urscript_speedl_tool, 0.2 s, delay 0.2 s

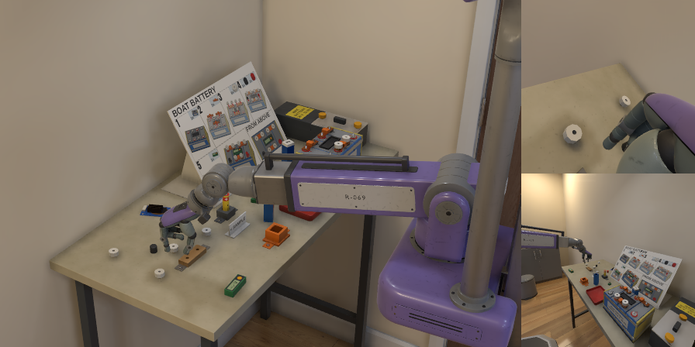R -202 1178 1650, 1 100 0, -98 1 21, 15, tips 15 24 122, 15 71 123, 7 37 87, -9 32 78, -18 32 70. Base. Camera 1245, 0 50 86, 100 0 0

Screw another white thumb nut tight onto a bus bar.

speedl(in_tool([0.034, 0.021, 0.012, 0.00, 0.00, 0.00]), a=5)
rq_move(213)
set_thumb([0.000, 0.000, 0.000])
set_index([0.000, 0.000, 0.000])
set_middle([0.000, 0.000, 0.000])
set_ring([0.000, 0.000, 0.000])
set_little([0.000, 0.000, 0.000])
set_base([0.000, 0.000, 0.00])
